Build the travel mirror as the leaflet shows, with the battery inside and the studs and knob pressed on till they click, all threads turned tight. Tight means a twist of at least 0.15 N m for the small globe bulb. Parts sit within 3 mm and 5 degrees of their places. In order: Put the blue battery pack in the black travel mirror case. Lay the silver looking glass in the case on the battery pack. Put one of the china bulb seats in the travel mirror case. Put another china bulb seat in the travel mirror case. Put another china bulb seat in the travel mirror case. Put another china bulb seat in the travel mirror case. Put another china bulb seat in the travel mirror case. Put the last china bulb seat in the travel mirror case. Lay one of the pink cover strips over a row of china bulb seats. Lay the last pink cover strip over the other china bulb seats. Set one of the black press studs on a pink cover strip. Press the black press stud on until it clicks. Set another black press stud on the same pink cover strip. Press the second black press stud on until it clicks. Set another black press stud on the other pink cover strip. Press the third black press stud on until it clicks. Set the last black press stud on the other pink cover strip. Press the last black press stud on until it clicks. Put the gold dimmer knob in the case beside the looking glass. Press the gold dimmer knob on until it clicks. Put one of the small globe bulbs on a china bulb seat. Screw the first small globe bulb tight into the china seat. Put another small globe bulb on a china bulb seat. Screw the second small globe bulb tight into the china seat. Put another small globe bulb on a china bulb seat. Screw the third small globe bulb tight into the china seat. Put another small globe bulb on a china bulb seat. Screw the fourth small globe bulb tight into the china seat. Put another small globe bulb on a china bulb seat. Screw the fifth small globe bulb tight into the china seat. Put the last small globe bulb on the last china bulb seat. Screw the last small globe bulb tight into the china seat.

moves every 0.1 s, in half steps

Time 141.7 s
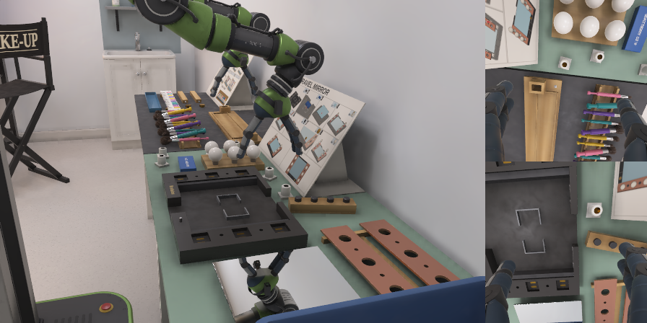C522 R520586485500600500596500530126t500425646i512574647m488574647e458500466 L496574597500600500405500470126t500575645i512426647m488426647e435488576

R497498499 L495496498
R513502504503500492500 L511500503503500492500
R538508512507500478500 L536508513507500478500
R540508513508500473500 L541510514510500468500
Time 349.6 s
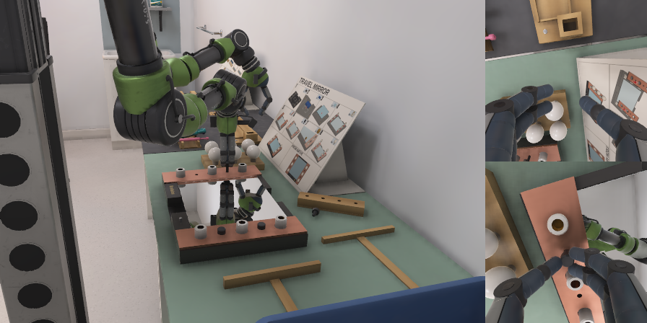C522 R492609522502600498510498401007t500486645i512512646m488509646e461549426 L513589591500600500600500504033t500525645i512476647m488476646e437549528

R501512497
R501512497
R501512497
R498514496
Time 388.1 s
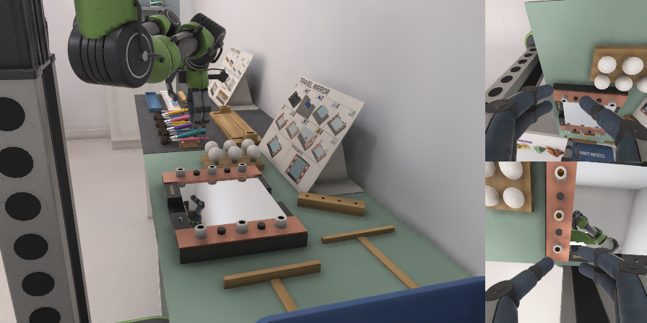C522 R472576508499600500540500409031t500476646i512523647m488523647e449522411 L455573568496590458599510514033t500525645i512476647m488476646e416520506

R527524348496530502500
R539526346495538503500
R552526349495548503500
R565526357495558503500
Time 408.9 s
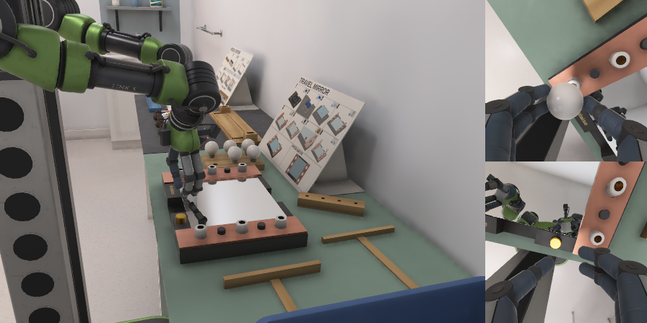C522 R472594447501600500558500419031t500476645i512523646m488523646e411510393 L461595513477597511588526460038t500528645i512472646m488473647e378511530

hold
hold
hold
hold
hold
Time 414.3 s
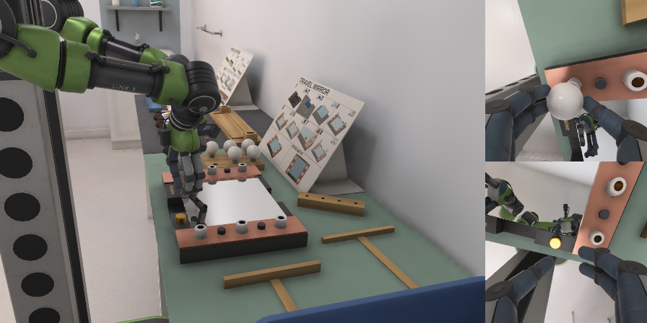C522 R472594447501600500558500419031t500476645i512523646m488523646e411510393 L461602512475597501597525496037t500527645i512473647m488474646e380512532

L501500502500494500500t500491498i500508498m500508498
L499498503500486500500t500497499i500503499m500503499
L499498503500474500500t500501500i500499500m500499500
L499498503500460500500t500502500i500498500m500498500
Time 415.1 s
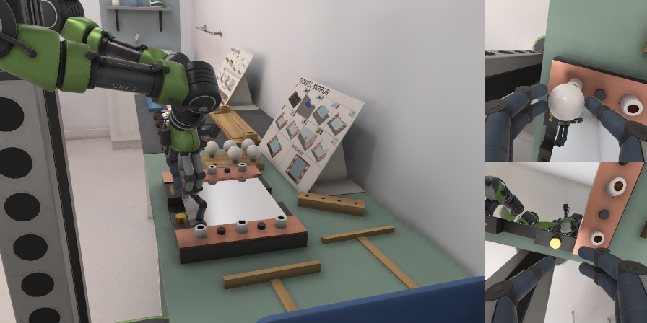C522 R472594447501600500558500419031t500476645i512523646m488523646e411510393 L460602513476597490589526537045t500532645i512469647m488470646e380512532

L498500505503370501500m500499500
L497500504503368501500
L499500503503368501500
L498500501502368499500
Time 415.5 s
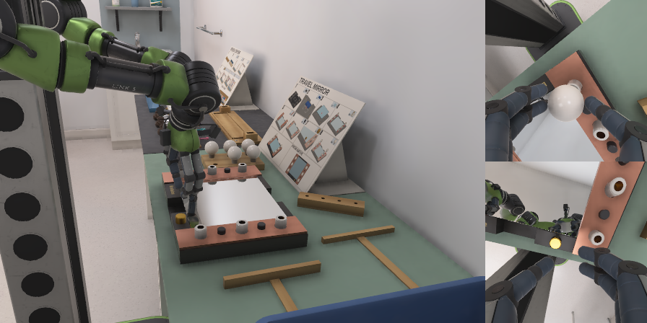C522 R472594447501600500558500419031t500476645i512523646m488523646e411510393 L460602513491596475531526591046t500532645i512468647m488469646e382513533

L497500499503368501500m500499500
L495500498501368502500
L495500498501368502500
L495500498501368502500
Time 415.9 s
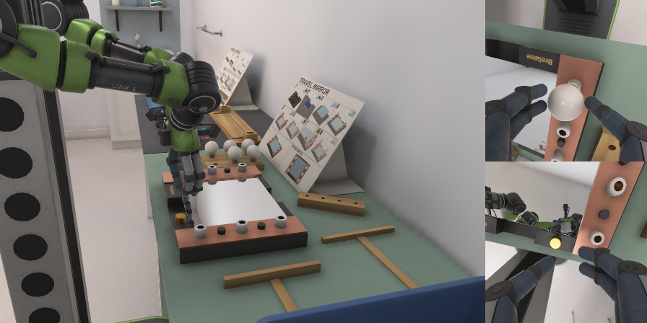C522 R472594447501600500558500419031t500476645i512523646m488523646e411510393 L460602513511597477457526587047t500532645i512468647m488468646e383513532

L496500497501368502500
L498500496501368502500
L498500496501368502500
L498498496501370502500
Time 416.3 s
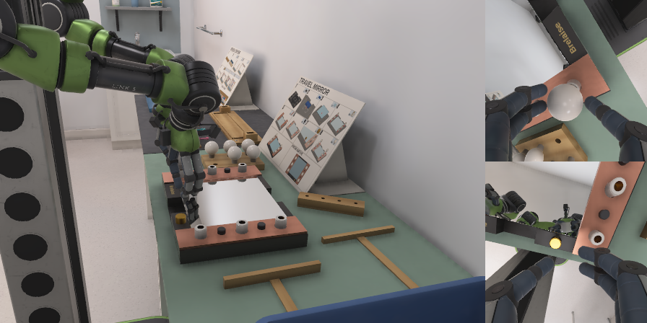C522 R472594447501600500558500419031t500476645i512523646m488523646e411510393 L459602513524597492409525532047t500532645i512468647m488468646e384514531

L498498496501380502500
L501500497500398500500
L499500498498432501500
hold
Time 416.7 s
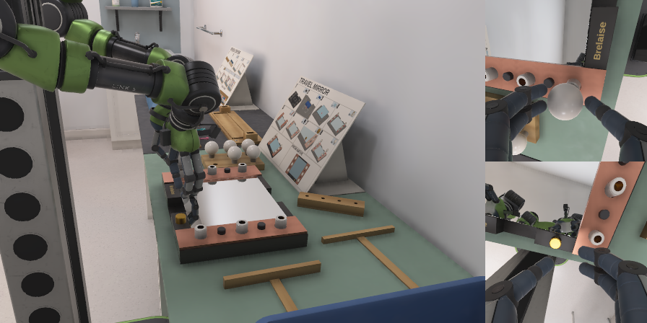C522 R472594447501600500558500419031t500476645i512523646m488523646e411510393 L459602512524597507407525473047t500532645i512468647m488468646e383514529

hold
hold
hold
Lt500496500i500504500m500504500
Lt500495500i500505500m500505500
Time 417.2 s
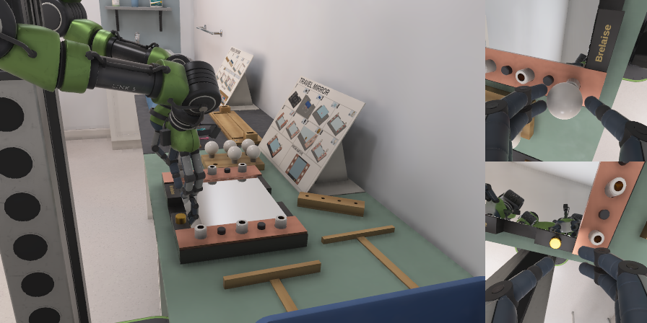C522 R472594447501600500558500419031t500476645i512523646m488523646e411510393 L459602512523597508408524468046t500532645i512469647m488469646e383514529

Li500505500
Lt500495500i500505500m500505500
Lt500498500i500502500m500502500
Lt500493498i500506499m500505499
Lt500488496i500510497m500509497
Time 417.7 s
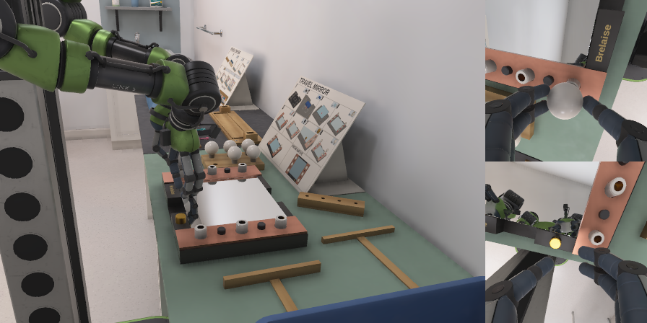C522 R472594447501600500558500419031t500476645i512523646m488523646e411510393 L459602512523597508408524468039t500528645i512472647m488472647e383514529

Lt500487496i500511497m500510497
L502500499500504500500t500487496i500512497m500511497
L502500499502522499500
L500498500502544499500
L501498502501576497500
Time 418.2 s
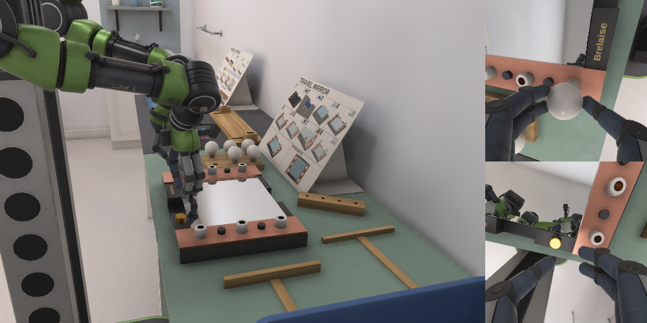C522 R472594447501600500558500419031t500476645i512523646m488523646e411510393 L459602512524597506406525478037t500527645i512472647m488473646e383514529

L500500504501602497500
L503500505502620499500
L503500505502630499500
L505500504501634502500
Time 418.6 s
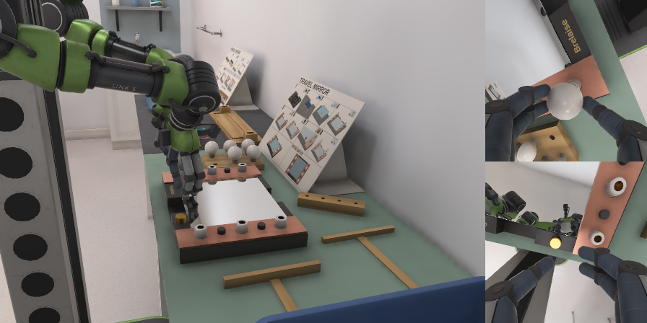C522 R472594447501600500558500419031t500476645i512523646m488523646e411510393 L459602513524597490412526540037t500527645i512472647m488473646e383514531

L505500504501634502500
L504500503502634499500
L505498502502634499500
L504500500502636499500
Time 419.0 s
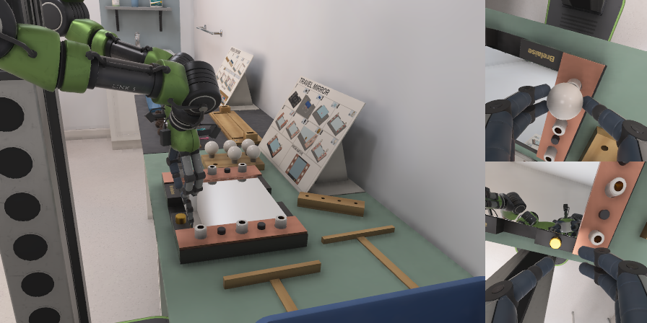C522 R472594447501600500558500419031t500476645i512523646m488523646e411510393 L460602513509597476466525591037t500527645i512472647m488473646e383513532

L504500500500636500500
L504500500500636500500
L504500498499636498500
L504500495499636498500
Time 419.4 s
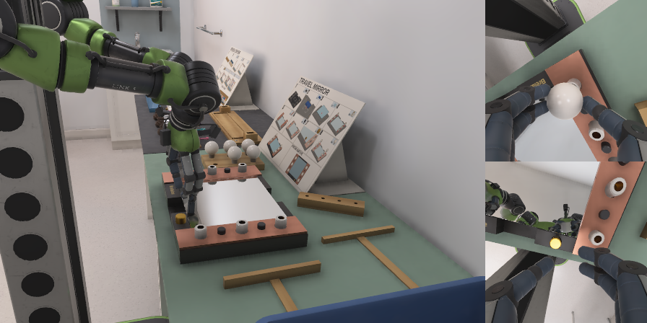C522 R472594447501600500558500419031t500476645i512523646m488523646e411510393 L460602513488597477541526587037t500527645i512472647m488473646e382513533

L503498496499634498500
L503498496499630498500
L502500495499624498500
L502500495499606498500
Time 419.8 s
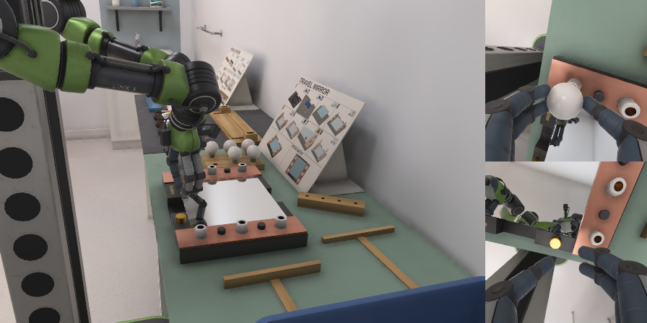C522 R472594447501600500558500419031t500476645i512523646m488523646e411510393 L461602513476597492591526533037t500527645i512473647m488473646e381512532

L502498495499582498500
L501498497499550498500
hold
hold
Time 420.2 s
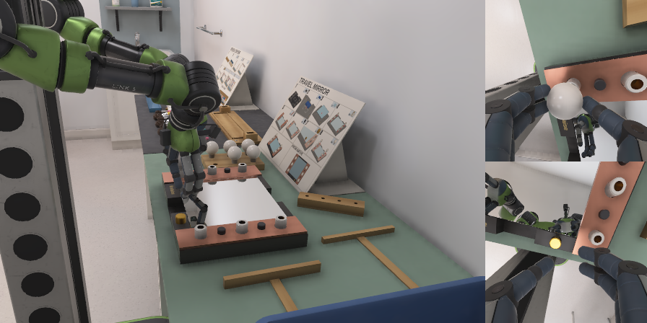C522 R472594447501600500558500419031t500476645i512523646m488523646e411510393 L461602512475597501597525498037t500527645i512472647m488473646e380512532

hold
hold
L498498501500494500500t500491498i500509498m500508498
L498498501500488500500t500497499i500503499m500503499
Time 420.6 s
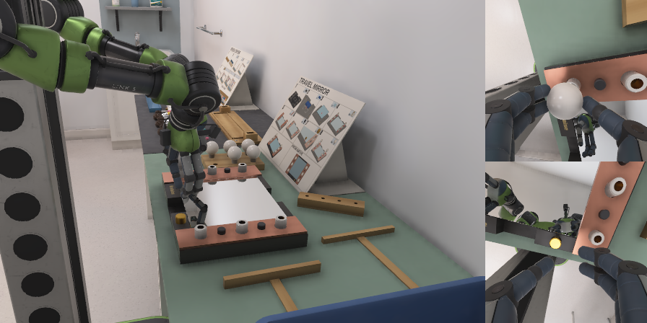C522 R472594447501600500558500419031t500476645i512523646m488523646e411510393 L461602512475597500597525499038t500527645i512472647m488473646e380512532

L498498501500476500500t500501500i500499500m500499500
L499498503500462500500t500502500i500498500m500498500
L497500504500436500500t500503500i500497500m500497500
L497500504501412502500t500502500i500497500
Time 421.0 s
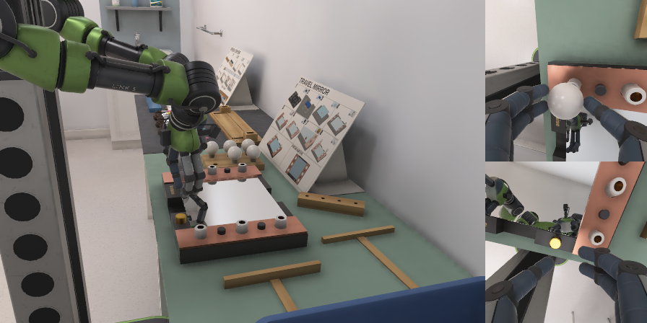C522 R472594447501600500558500419031t500476645i512523646m488523646e411510393 L460602513476597494594525524043t500531645i512470647m488470646e380512532

L497500504501390502500
L500500504501376502500
L497500504502368499500
L497500504502366499500
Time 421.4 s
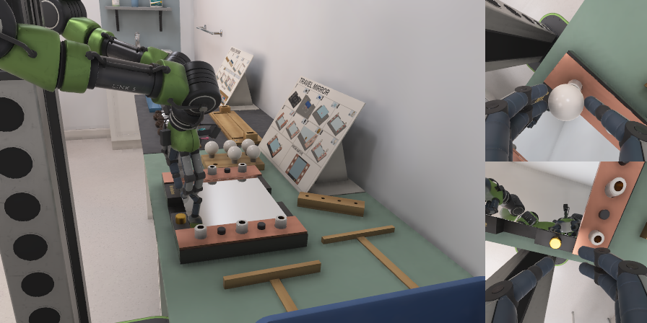C522 R472594447501600500558500419031t500476645i512523646m488523646e411510393 L460602513485597479554526580045t500531645i512468647m488469646e381512533

L496500502502366499500
L496500502501366502500
L496500502501366502500
L497500499501366502500m500499500
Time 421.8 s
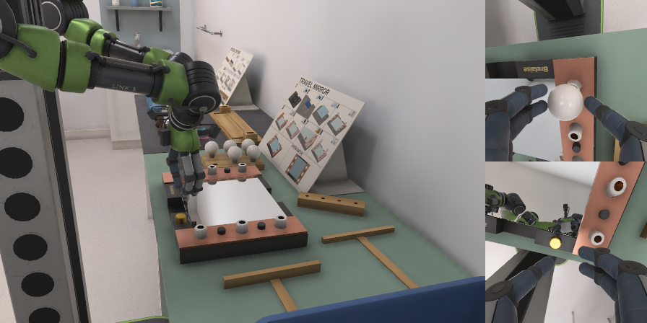C522 R472594447501600500558500419031t500476645i512523646m488523646e411510393 L460602513505597475481526595045t500531645i512468647m488469646e383513532

L496500497501366502500t500501500
L496500497501366502500
L496500497501366502500
L496498497501366502500
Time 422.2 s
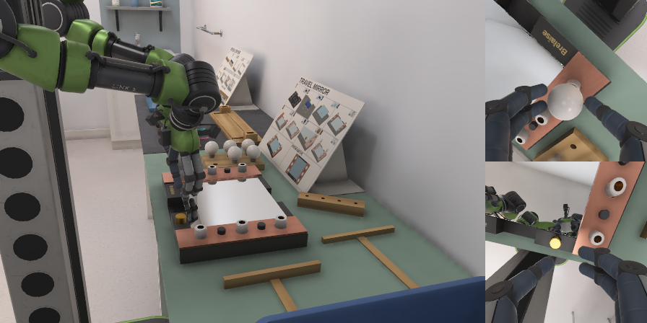C522 R472594447501600500558500419031t500476645i512523646m488523646e411510393 L459602513521597486419525553046t500532645i512468647m488469646e384514531

L498498496501366502500
L500500496499368503500t500501501
L500500496498378501500
L498500496498396501500
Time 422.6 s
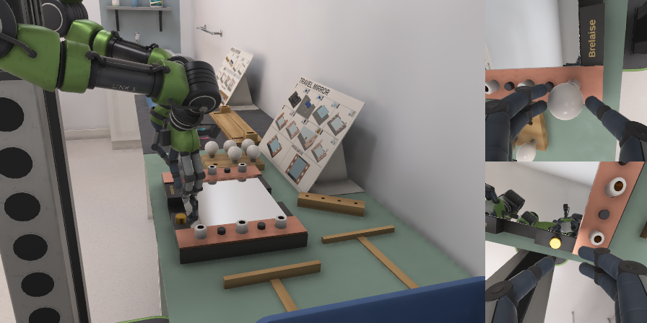C522 R472594447501600500558500419031t500476645i512523646m488523646e411510393 L459602512524597504405525483047t500533646i512468647m488469646e384514529

L499500498500432500500
hold
hold
L500500500500498500500
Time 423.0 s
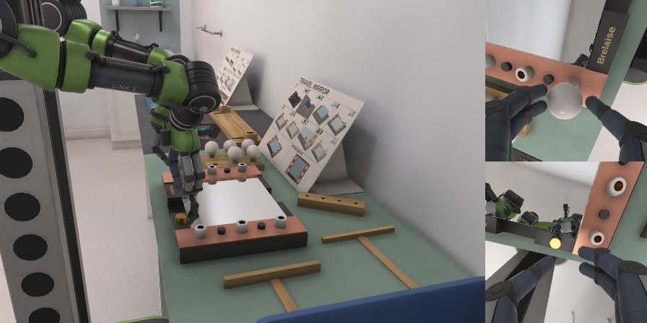C522 R472594447501600500558500419031t500476645i512523646m488523646e411510393 L459602512523597509411525462048t500533646i512468647m488469646e383514529

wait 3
Lt500494500i500505500m500504500
hold
Lt500494500i500505500m500504500
Lt500499500i500501500m500504501
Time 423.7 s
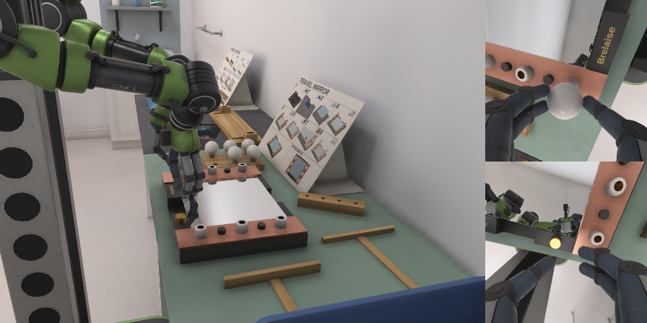C522 R472594447501600500558500419031t500476645i512523646m488523646e411510393 L459602512523597509411525462040t500529646i512471647m488472647e383514529

Lt500496499i500503499m500502500
Lt500490497i500508498m500506498
Lt500484495i500512497m500510497
Lt500484495i500512497m500511497
L500498500500512500500i500513497m500512497
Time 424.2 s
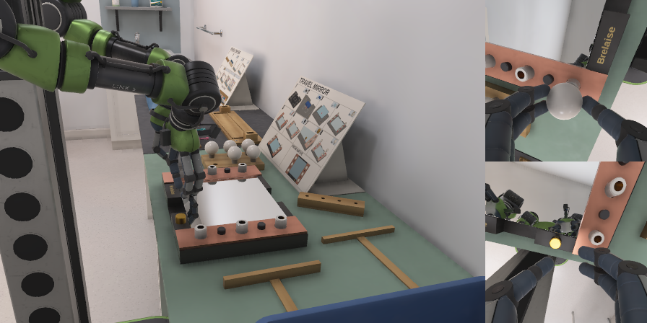C522 R472594447501600500558500419031t500476645i512523646m488523646e411510393 L459602512523597509411525463037t500527645i512472647m488472646e383514529

L500498500500532500500
L499498503500562500500
L500500504500594500500
L500500504500620500500
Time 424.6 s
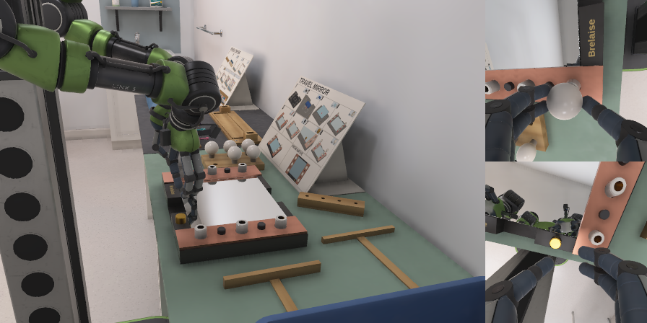C522 R472594447501600500558500419031t500476645i512523646m488523646e411510393 L459602513525597499403525500037t500527645i512472647m488473646e383514529

L501500506500636500500
L502498504500642500500
L505498504500644500500
L504498503502644499500
